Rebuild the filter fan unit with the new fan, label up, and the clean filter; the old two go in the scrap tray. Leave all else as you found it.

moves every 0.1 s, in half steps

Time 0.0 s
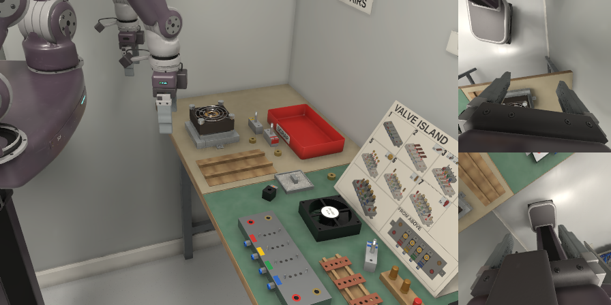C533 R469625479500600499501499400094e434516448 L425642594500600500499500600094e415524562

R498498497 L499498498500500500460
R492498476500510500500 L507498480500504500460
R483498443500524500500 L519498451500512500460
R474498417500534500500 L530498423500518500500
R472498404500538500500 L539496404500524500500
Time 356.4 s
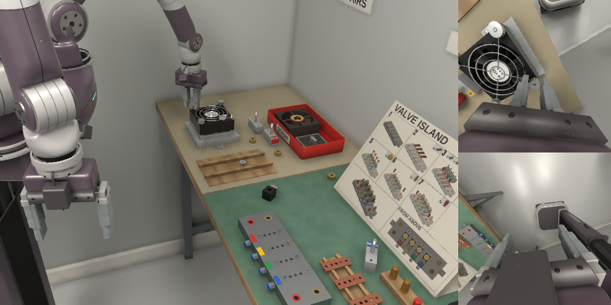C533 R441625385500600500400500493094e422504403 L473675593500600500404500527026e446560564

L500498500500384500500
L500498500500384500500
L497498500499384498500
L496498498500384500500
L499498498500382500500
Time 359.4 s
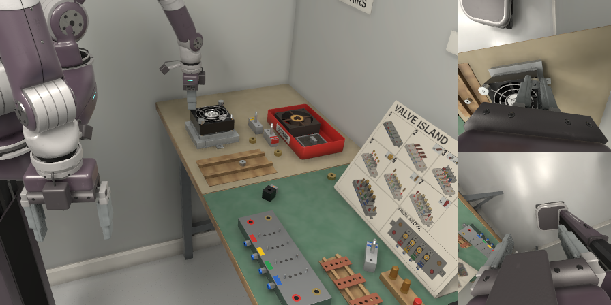C533 R441625385500600500400500493094e422504403 L473675593500600499511501599018e446560564

L498498501502618499500
L498498501503616500500
L498498501503616500500
L498498501500616500500
L498498501500616500500
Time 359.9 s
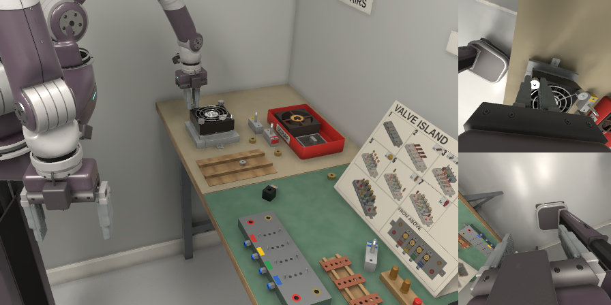C533 R441625385500600500400500493094e422504403 L473675593500600499594500534018e446560564

L498498501502616499500
L498498501502616499500
L498498501502608499500
L498498501500568500500
L498498501500524500500
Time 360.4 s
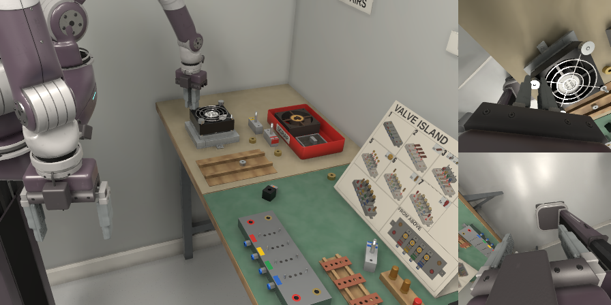C533 R441625385500600500400500493094e422504403 L473675593500600500587500451018e446560565

hold
hold
L498498501502450499510
Re502500499 L498498501500400500508e496504495
L497498500500382500500
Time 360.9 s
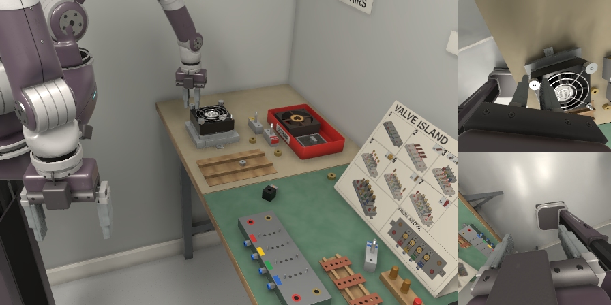C533 R441625385500600500400500493094e422504403 L473675593500600500600500497026e446560564

L499498498500382500500
L499498498500384500500
L499498498500384500500
L499498498500384500500
L497498500500384500500
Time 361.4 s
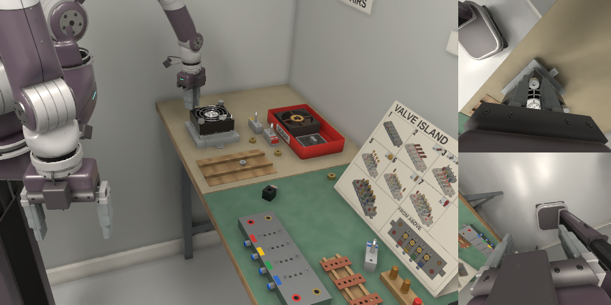C533 R441625385500600500400500493094e423503403 L473675593500600500547500588026e446560564

L497498500500384500500
L497498500500384500500
L499498498499382498500
L499498498499384498500
L499498498500384500500
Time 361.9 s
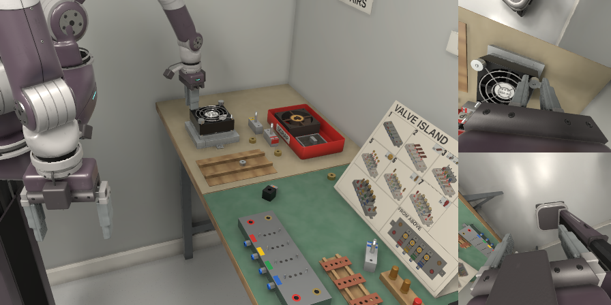C533 R441625385500600500400500493094e423503403 L473674593500600500441500581026e446560565

L497500500500384500500
L497498500500384500500e498502497
L499498498500384500500
L499498498500384500500
L499498498499384498500
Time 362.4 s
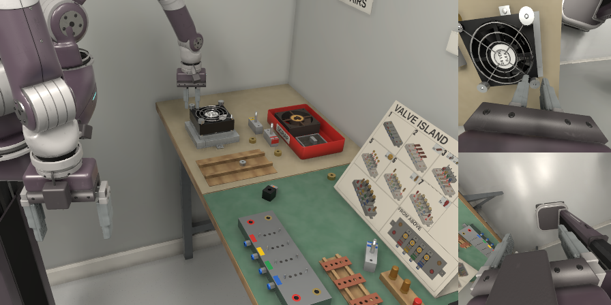C533 R441625385500600500400500493094e422504404 L473675593500600500401500483026e446560564

L499498498499384498500
L497498500500382500500
L497498500500384500500
L499498498502384499500
L499498498500384500500
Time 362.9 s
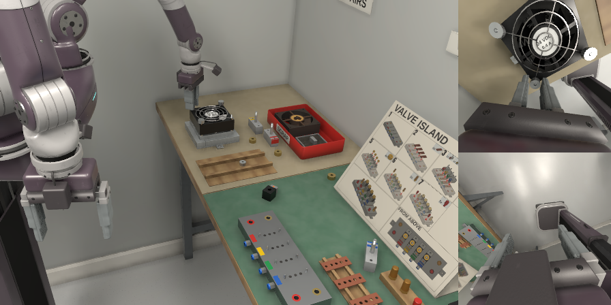C533 R441625385500600500400500493094e422504404 L473675593500600500472500404026e446560565

L499498498500384500500
Re502500499 L497498500500384500500e496504495
L497498500500392500500
L499498498500432500500
L499498498500486500474
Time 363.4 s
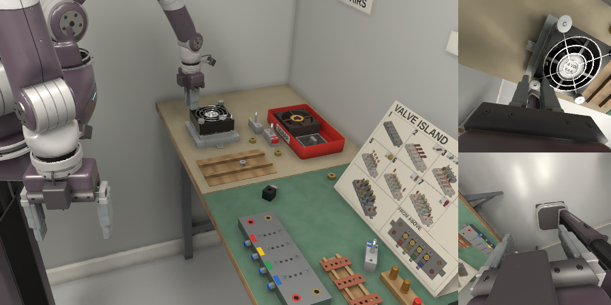C533 R441625385500600500400500493094e422504403 L473675593500600500554500416025e446560564

L500498500502546499500
L498498501502594499500
L498498501500614500500
L498498501500618500500
L498498501500616500500
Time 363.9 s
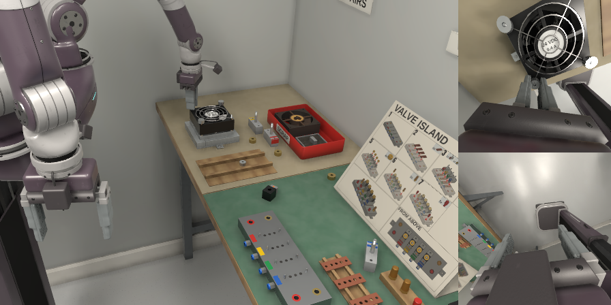C533 R441625385500600500400500493094e422504403 L473675593500600500465500406018e446560564

L498498501500616500500
L498498501502616499500
L498498501502616499500
L498498501500616500500
L498498501501618502500
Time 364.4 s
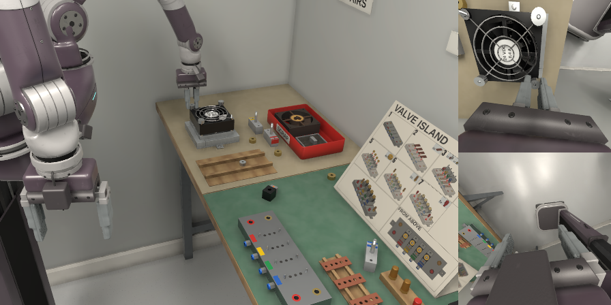C533 R441625385500600500400500493094e422504403 L473675593500600500401500489018e446560565

L498498501503618500500
L498498501500616500500
Re502500499 L497498500500616500500e495504496
L497498500500616500500
L497498500500616500500
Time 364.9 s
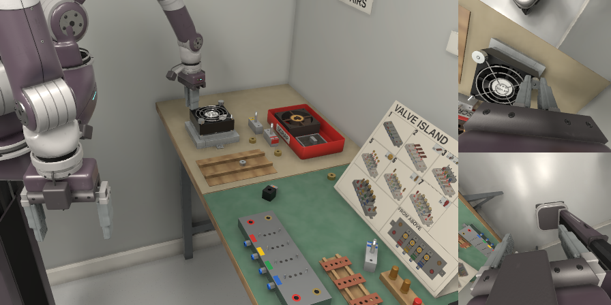C533 R441625385500600500400500493094e422504403 L473675593500600500447500585017e445560564

L497498500500616500500
L497498500502618499500
L497498500502616499500
L498498501501616502500
L498498501501618502500
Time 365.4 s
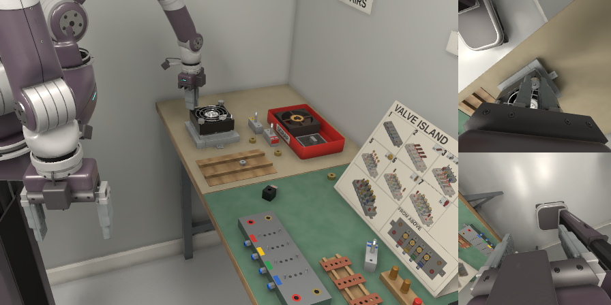C533 R441625385500600500400500493094e422504403 L473675593500600500553501585017e446560564

L498498501502618499500
L497498502502616499500
L497498502502616499500
L498498501502616499500
L498498501502616499500
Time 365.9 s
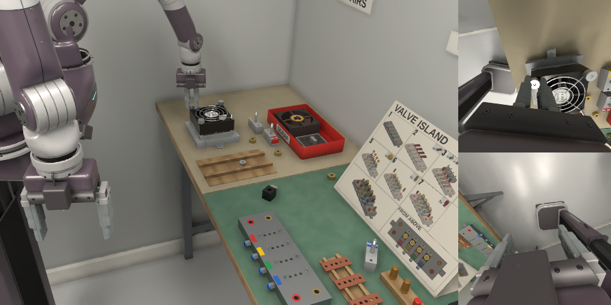C533 R441625385500600500400500493094e422504403 L473675593500600499599500490017e446560565

L498498501502610499500
L498498501502568499500
hold
hold
hold
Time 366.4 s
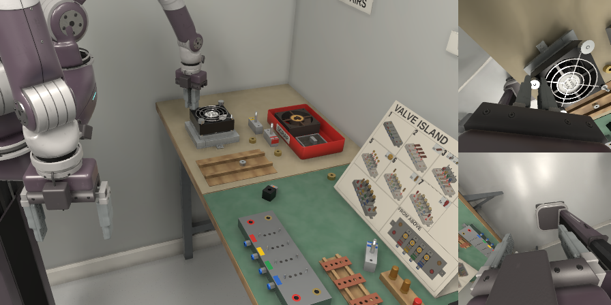C533 R441625385500600500400500493094e422504403 L473675593500600500587500451017e446560565

L498498501500450500510
Re502500499 L498498501500400500508e495504496
L498498501502384499500
L497498500502382499500
L499498498500384500500
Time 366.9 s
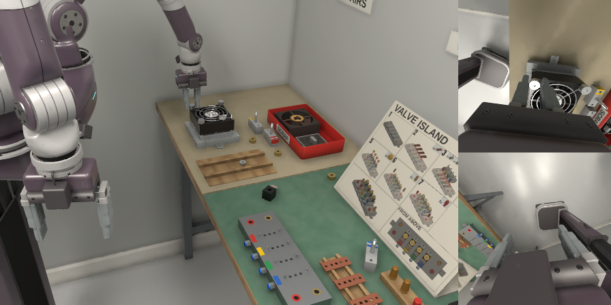C533 R441625385500600500400500493094e422504403 L472675593500600500591500540025e445560564

L499498498500384500500
L499498498500384500500
L499498498499384498500
L497498500499384498500
L497498500500382500500
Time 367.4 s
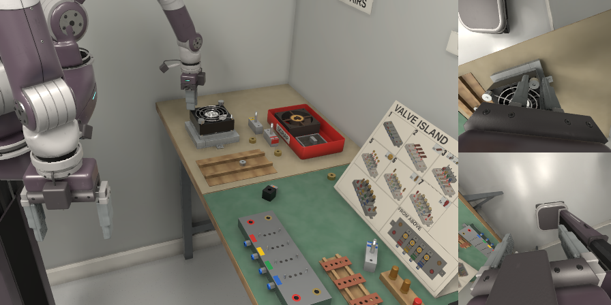C533 R441625385500600500400500493094e422504403 L473675593500600500504500600025e446560564

L499498498500384500500
L499498498500384500500
L499500498500382500500
L499500498499384498500
L497498500499384498500
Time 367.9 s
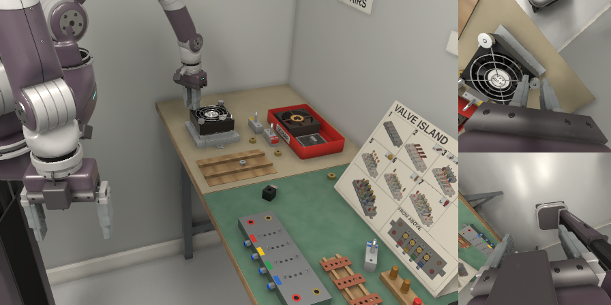C533 R441625385500600500400500493094e422504403 L473675593500600500412500547025e446560565

Re500498500 L497496500500384500500e495504496
L499498498500384500500
L499498498499384498500
L497498500499384498500
L497498500500384500500
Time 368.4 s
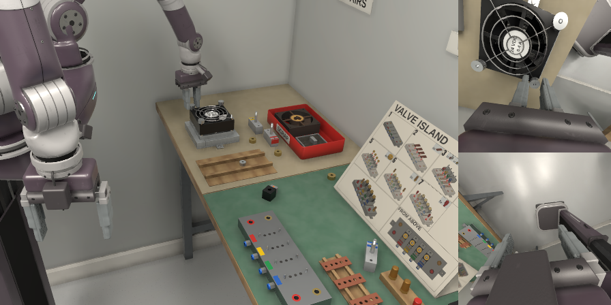C533 R441625385500600500400500493094e423503403 L472675593500600500419500442025e445560564

L500498500500384500500
L500498500500384500500
L499498498500384500500
L498498497500382500500
L497498500502384499500
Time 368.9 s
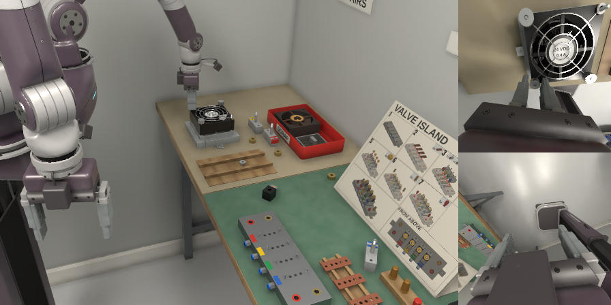C533 R441625385500600500400500493094e422503403 L473675593500600500517500401025e446560565

L497498500502392499500
L499498498500434500500
L499498498500486500474
L499498498500546500500
L497498500500594500500
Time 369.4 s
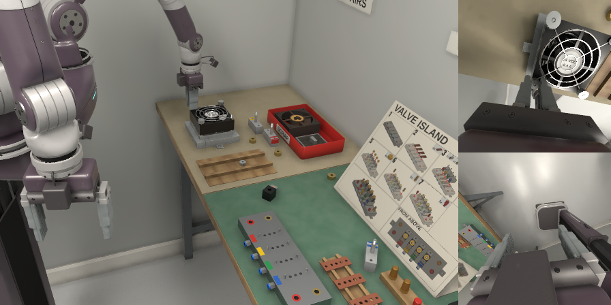C533 R441625385500600500400500493094e422503403 L473675593500600500531500405018e446560565

L497498500500614500500
L497498500500616500500
L498498501500616500500e498502497
L498498501500616500500
L497498502500616500500
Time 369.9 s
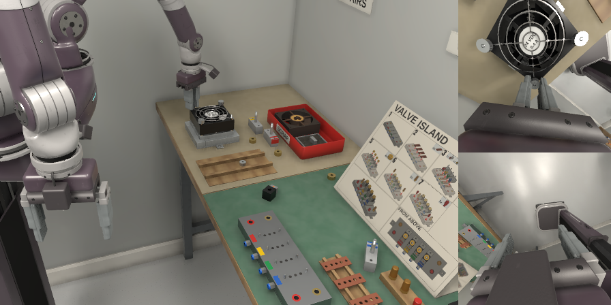C533 R441625385500600500400500493094e422504404 L473675593500600500429500430018e446560564

L497498502502618499500
L497498502502618499500
L498498501501616502500
L498498501503616500500
L498498501502616499500
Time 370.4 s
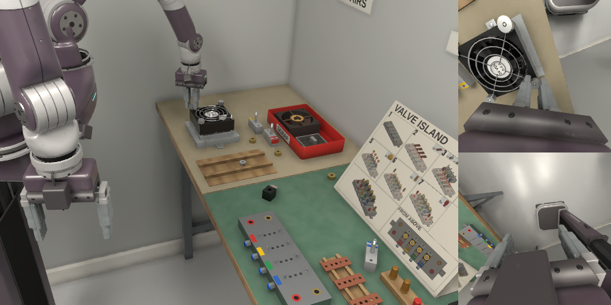C533 R441625385500600500400500493094e422504404 L473675593500600500406500533018e446560564

L498498501500616500500
L498498501500616500500
L498498501500616500500
Re502500499 L498498501500616500500e496504495
L498498501502616499500
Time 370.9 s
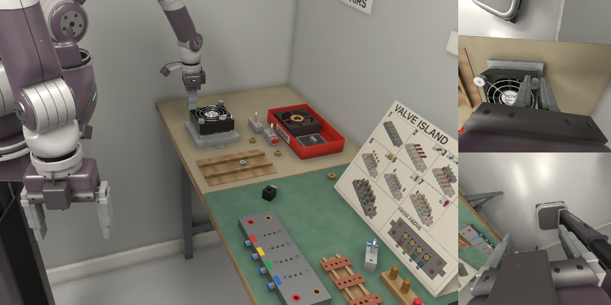C533 R441625385500600500400500493094e422504404 L472675593500600499488501599018e446560564

L498498501502616499500
L498498501503618500500
L498498501503616500500
L498498501500616500500
L500498500500618500500
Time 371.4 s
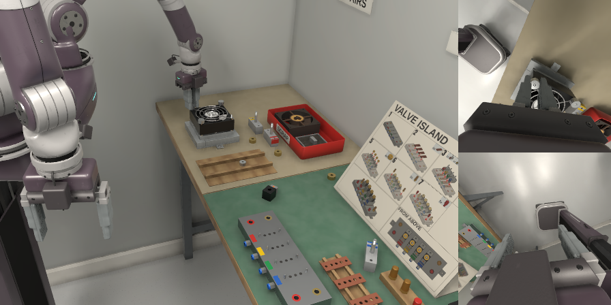C533 R441625385500600500400500493094e422504404 L473675593500600499584500554018e446560564

L500498500502618499500
L498498501502616499500
L498498501502614499500
L499498498500608500500
L499498498500568500500
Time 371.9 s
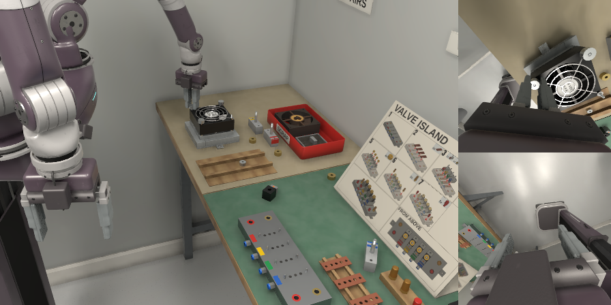C533 R441625385500600500400500493094e422504404 L473675593500600500589500455018e446560565

hold
L497498500
L497498500500500500500
L497498500500492500510
L497498500500450500508
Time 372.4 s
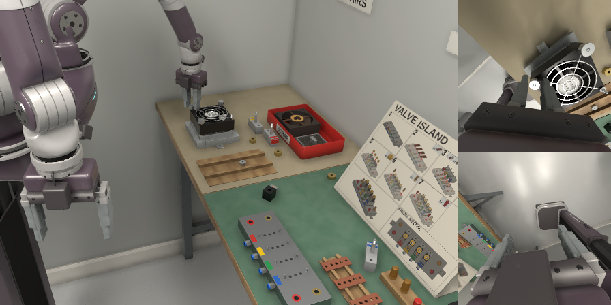C533 R441625385500600500400500493094e422504404 L473675593500600500591500458027e446560565

L497498500500406500500
L499498498500388500500
Re502500499 L499498498500384500500e496504495
L498498497500384500500
L499498498500384500500
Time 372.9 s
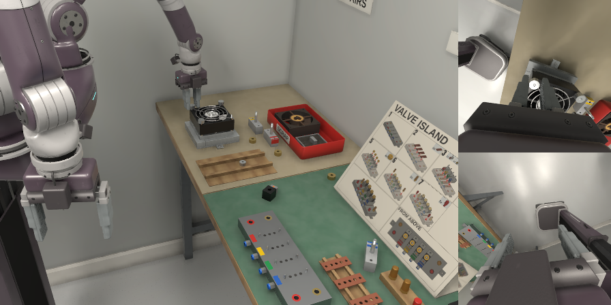C533 R441625385500600500400500493094e422504403 L473675593500600500581500559025e445560564

L499498498500382500500
L497498500500382500500
L497498500500384500500
L499498498500384500500
L499498498500384500500
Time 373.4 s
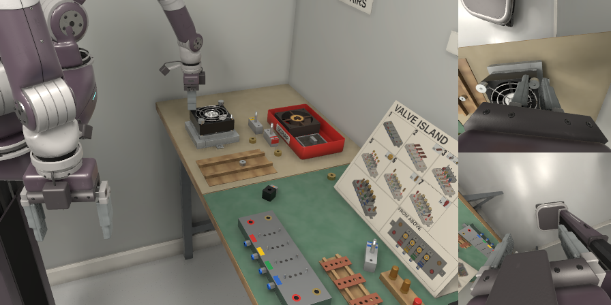C533 R441625385500600500400500493094e422504403 L473675593500600500482500598025e446560564

L497500500500384500500
L497500500499384498500
L499498498499382498500
L499496498500384500500
L499498498500384500500
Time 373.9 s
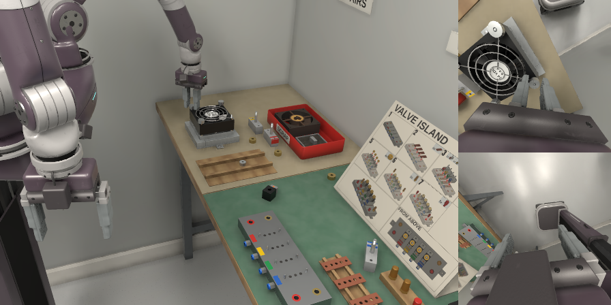C533 R441625385500600500400500493094e422504403 L473675593500600500404500527025e446560565

L499498498500384500500
Re502500499 L497498500500384500500e495504496
L497498500500384500500
L500498500502382499500
L500498500502384499500
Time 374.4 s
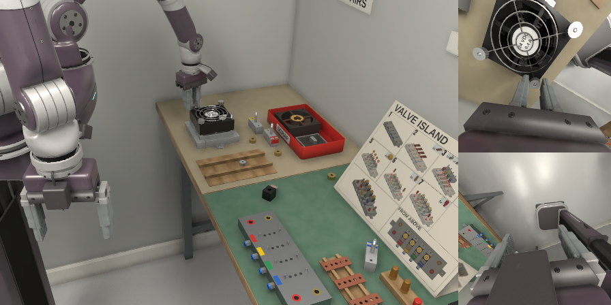C533 R441625385500600500400500493094e422504403 L473675593500600500434500425025e446560564

L499498498499384498500
L497498500499384498500
L497498500500384500500
L499498498500382500500
L499498498500390500500
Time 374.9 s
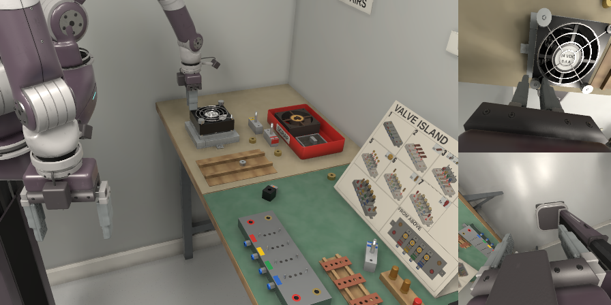C533 R441625385500600500400500493094e422504403 L473675593500600500538500407025e446560565

L499498498500434500500
L497498500500486500474
L497498500502546499500
L499498498502594499500
L498498501500614500500
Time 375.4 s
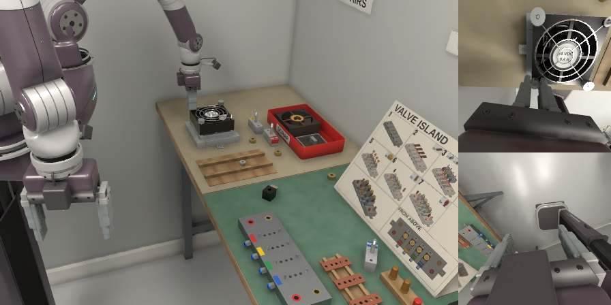C533 R441625385500600500400500493094e422504403 L473675593500600500510500401019e446560565

L498498501501618502500
L498498501500618500500
L498498501500616500500
Re502500499 L498498501500616500500e495504496
L498498501500616500500
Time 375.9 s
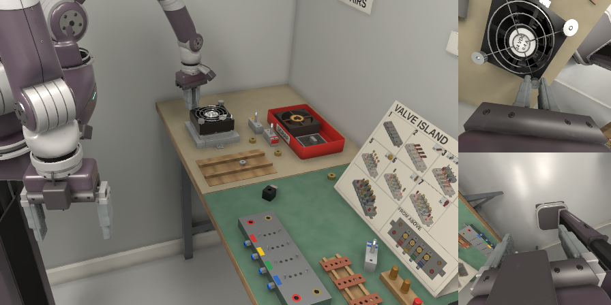C533 R441625385500600500400500493094e422504403 L473675593500600500415500448019e446560564

L498498501502618499500
L498498501502616499500
L498498501500616500500
L498498501500616500500
L498498501502616499500
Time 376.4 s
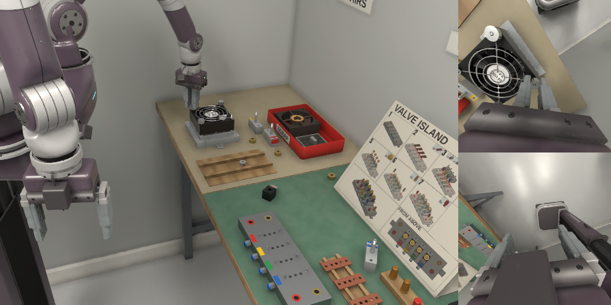C533 R441625385500600500400500493094e422504403 L473675593500600500416500554019e446560564

L498498501502616499500
L498498501500616500500
L498498501500616500500
L498498501502616499500
L498498501502616499500
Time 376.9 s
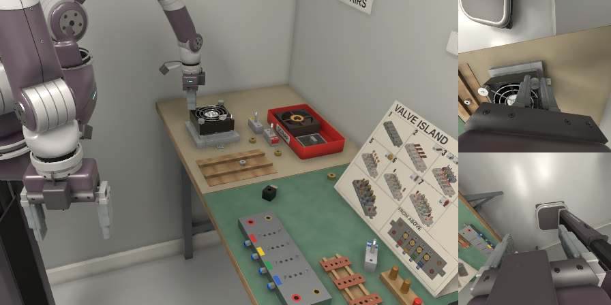C533 R441625385500600500400500493094e422504403 L473675593500600500511500599019e446560565

L498498501500616500500
L498498501500618500500
L498498501502618499500
Re499500498 L498498501502616499500e496504495
L498498501502616499500
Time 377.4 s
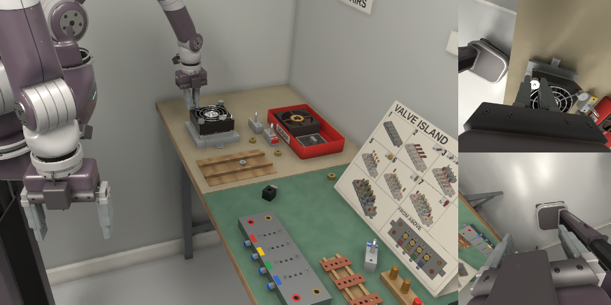C533 R441625385500600500400500493094e422504403 L473675593500600499594500534019e446560564

L498498501502616499500
L498498501502616499500
L498498501502608499500
L498498501502568499500
hold
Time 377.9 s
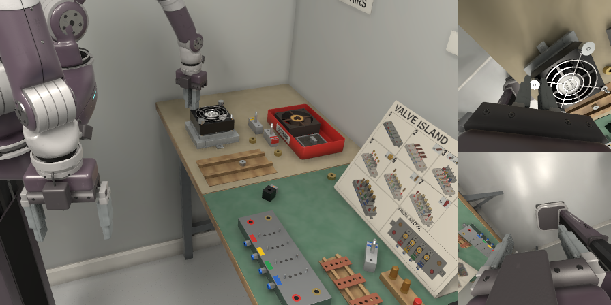C533 R441625385500600500400500493094e422503403 L473675593500600500587500451019e446560564

hold
hold
L498498501502450499510
L498498501502400499507
L497498500500384500500
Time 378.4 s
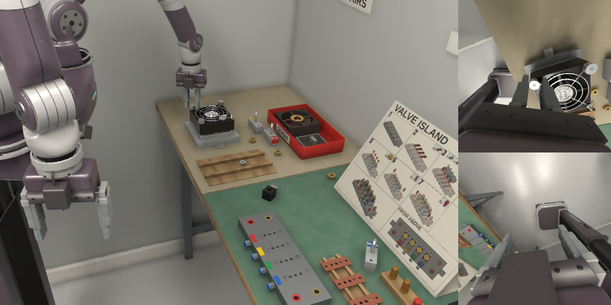C533 R441625385500600500400500493094e422503403 L473675593500600500600500497026e446560564

L496500498500382500500
L499500498500382500500
L499498498500384500500
L499498498500384500500
L499498498502384499500
